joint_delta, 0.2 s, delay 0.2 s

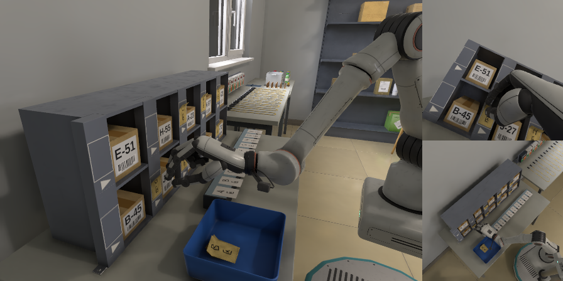R joints -45 26 118 47 -66 11, 643 455 144, 69 38 -62, 63 9 77, 4, tips 21 54 176, 34 79 178, 9 80 178, -14 57 94, -30 55 85. Torso joints 378. Base. Camera 248 925 485, 48 -80 -36, -85 -52 1

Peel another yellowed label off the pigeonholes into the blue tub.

R462552456652369402501t500500500m500500500r500500500l500500500 B500500500
